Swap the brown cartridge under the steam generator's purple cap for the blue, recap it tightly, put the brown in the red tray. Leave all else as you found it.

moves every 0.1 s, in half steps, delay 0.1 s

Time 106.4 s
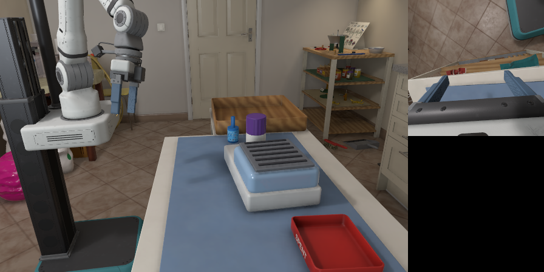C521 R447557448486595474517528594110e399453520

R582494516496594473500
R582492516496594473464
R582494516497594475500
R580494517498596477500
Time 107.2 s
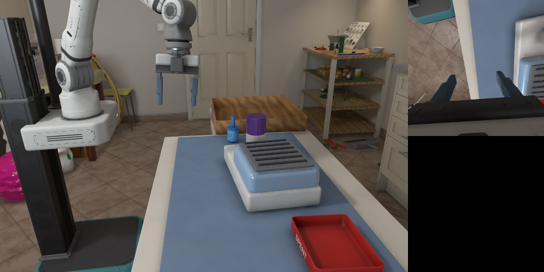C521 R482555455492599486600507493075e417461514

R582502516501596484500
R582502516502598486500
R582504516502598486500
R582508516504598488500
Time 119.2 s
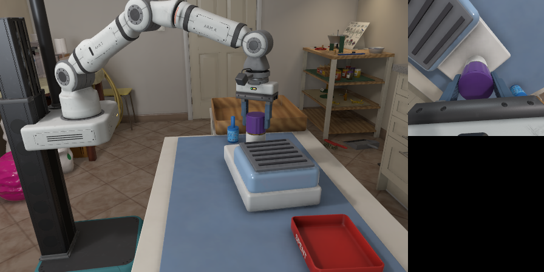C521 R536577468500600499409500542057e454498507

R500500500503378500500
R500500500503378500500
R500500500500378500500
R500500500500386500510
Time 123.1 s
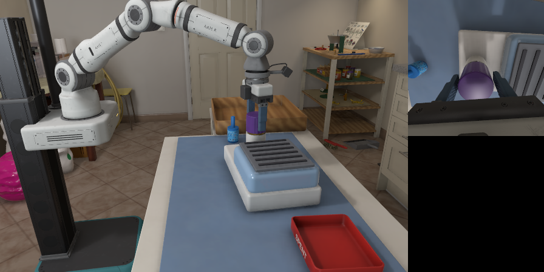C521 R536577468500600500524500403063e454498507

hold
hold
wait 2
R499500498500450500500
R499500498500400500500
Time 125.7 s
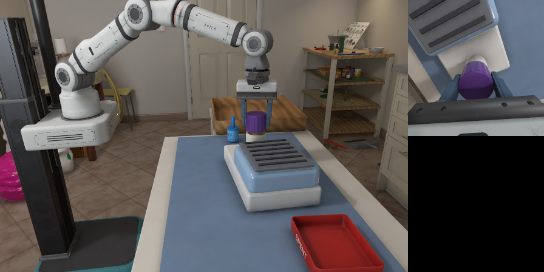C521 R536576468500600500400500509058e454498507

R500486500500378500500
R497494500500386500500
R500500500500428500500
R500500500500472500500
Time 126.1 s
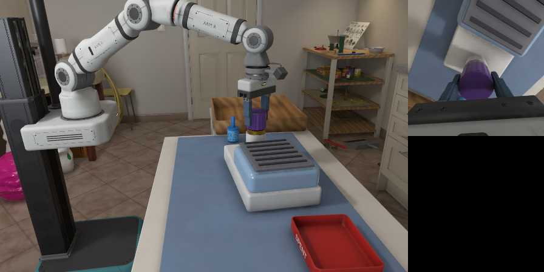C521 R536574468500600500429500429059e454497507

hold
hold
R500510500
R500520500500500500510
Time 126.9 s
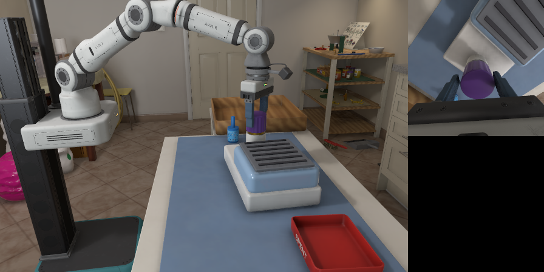C521 R536576469499600500439499421067e455498507

hold
hold
hold
hold
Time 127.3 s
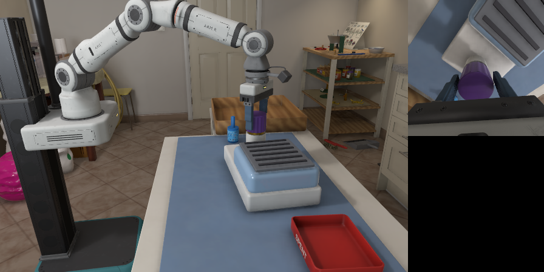C521 R536576468500600500438500421067e454498507

R500500500500550500500
R500500500500600500500
R500500500500620500500
R500498500500620500500
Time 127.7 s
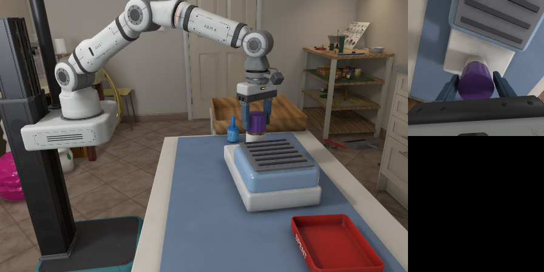C521 R536577468500600500410500457067e454498507

R500500500501622502500
R500500500501622502500
R500500500500622500500
R498498501500622500500
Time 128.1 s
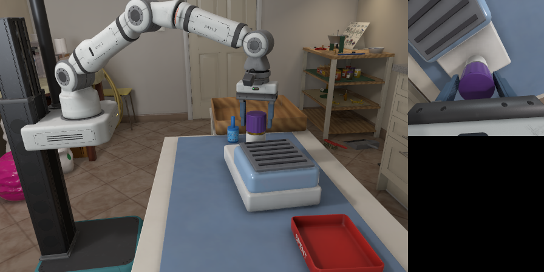C521 R536577468500600500410500544067e455499507

R498498501500622500500
R499500498501614502477
R500500500501574502500
R500500500500528500500
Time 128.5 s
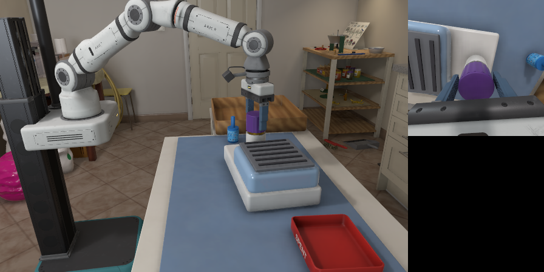C521 R536576468500600500472500596067e454498507

hold
hold
hold
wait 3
R499494498500450500500
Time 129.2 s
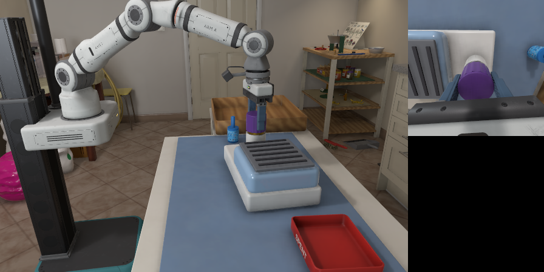C521 R536577468500600500478500597057e454498507

R499490498500400500500
R500500500502512499500
hold
hold
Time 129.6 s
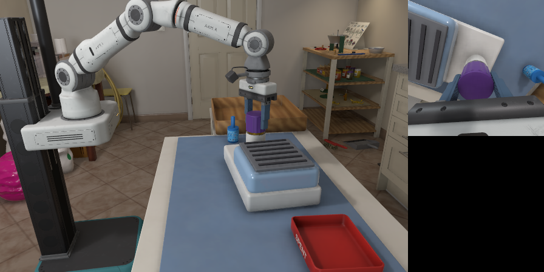C521 R536576468500600499457500590057e455498507

hold
hold
R497494500
R497488500
R497484500502490499500
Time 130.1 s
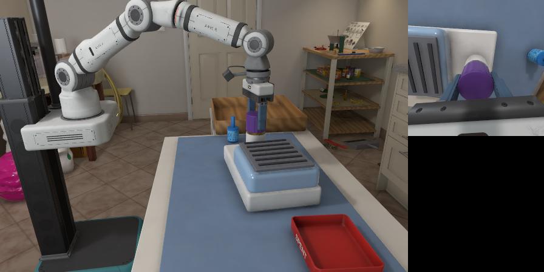C521 R536576468500600499473500596057e455498507

R497480500502480499500
R497480500502476499500
R497480500502476499500
R497480500502476499500
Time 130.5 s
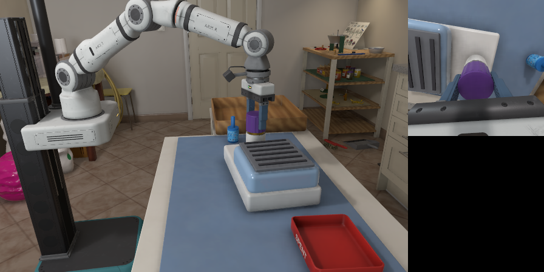C521 R536576468500600500462500592057e454498507

R497478500502476499500
R499478498502476499500
R499478498502478499500
R497486500500486500500
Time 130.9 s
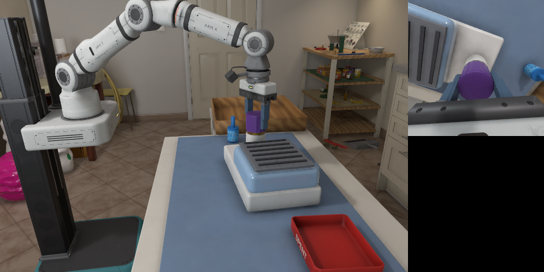C521 R536575468500600500446500584057e454498507

hold
hold
hold
R500480500
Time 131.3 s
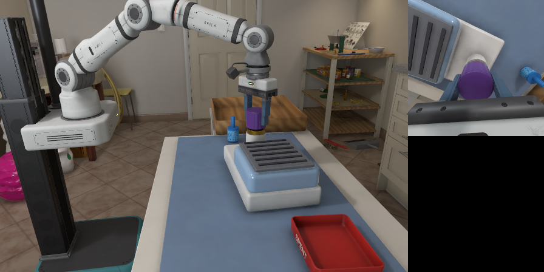C521 R536573468500600500441500581057e454497507

R497458502
R485444510500492500500
R468446520500480500500
R442462539501458502500
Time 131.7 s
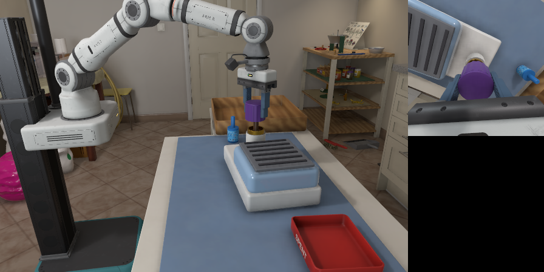C521 R535566469500600500440500580057e452494508

R417478556501436502500
R402496566500420500500
R397512570500410500500
R401536567500406500500
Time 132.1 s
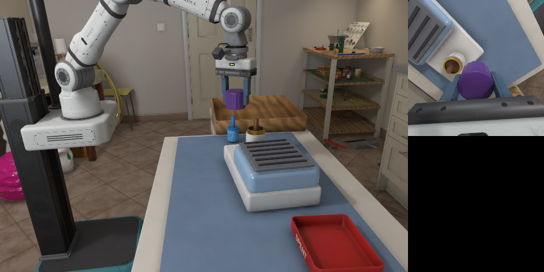C521 R519561479500600500412500547057e439475516

R409556562501406502500
R424580551501406502500
R442600539501408502500
R461614525500416500500
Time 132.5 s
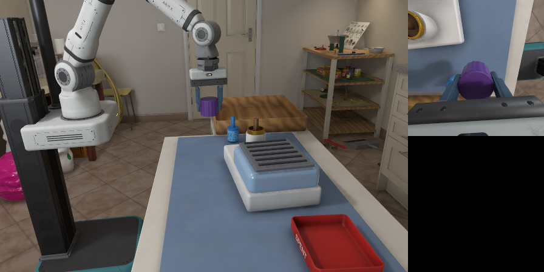C521 R500573492500600500402500480057e428465522

R479614515502428499500
R490596507502454499500
R496574501500480500500
R497550500
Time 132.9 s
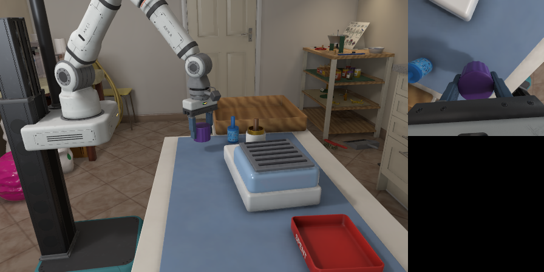C521 R495596496500600501425500434057e436471520

R500532500
R500514500
hold
hold
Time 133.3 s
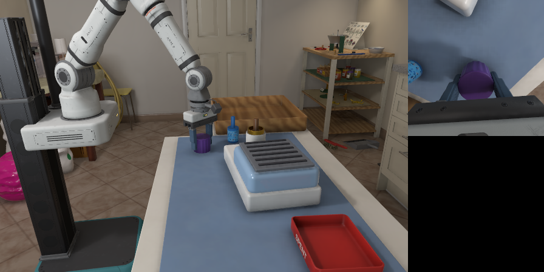C521 R495604496500600501426500433057e440475518

R500498500500498500500
hold
R500500500500500500500
R500500500500500500517
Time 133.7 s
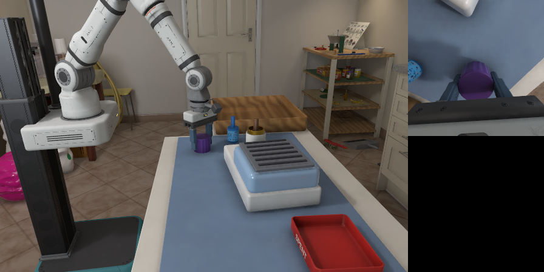C521 R495604496500600500427500432057e440475518

hold
hold
hold
hold
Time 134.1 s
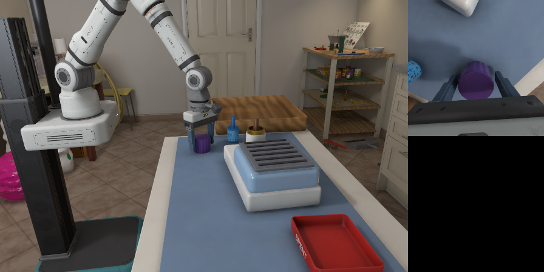C521 R495604496500600500427500432074e440475518

hold
R500478500
R500452500499500498500
R502418496492500496500
R507398493482502495462
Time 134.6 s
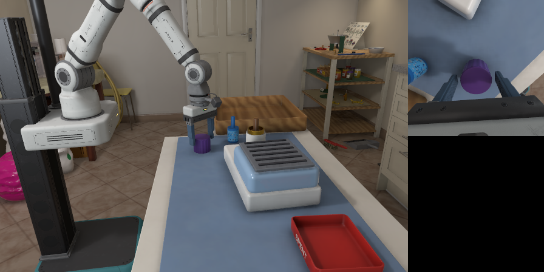C521 R495598496501600500427500432074e437472519

R521400481462500488500
R532416473446500482500
R546426468441498475500
R561440462448498468500
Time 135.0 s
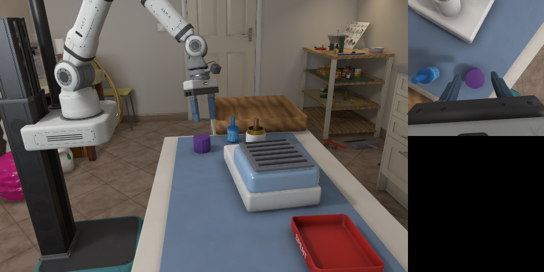C521 R500578491511595470426488434054e427463528

R572452457455496463500
R581464455462496460500
R588474455473498455500
R588484455482498454500
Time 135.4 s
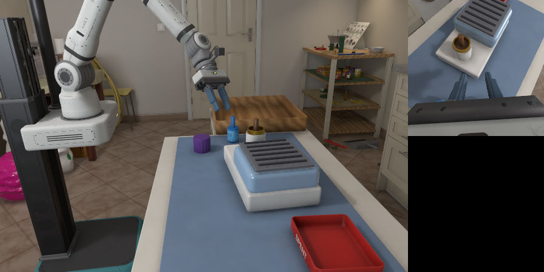C521 R516567482536574443423489437036e427462532

R574492463490498468500
R553496475496500483500
R527498486
R507498493
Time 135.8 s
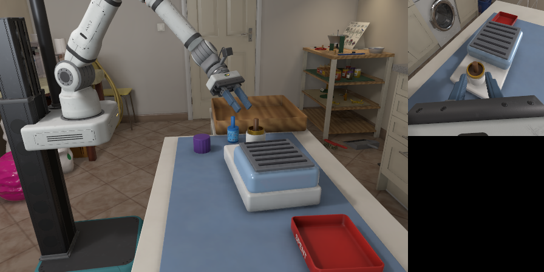C521 R530565476550562439423500437036e434467529

hold
hold
R511512488
R522524475499500498500
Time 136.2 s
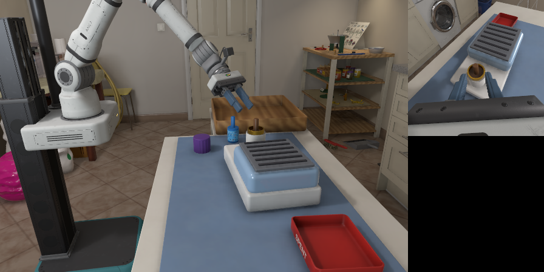C521 R530565475550562439423500437036e434468529

R531534464
R533536460
R527530466
R518522477
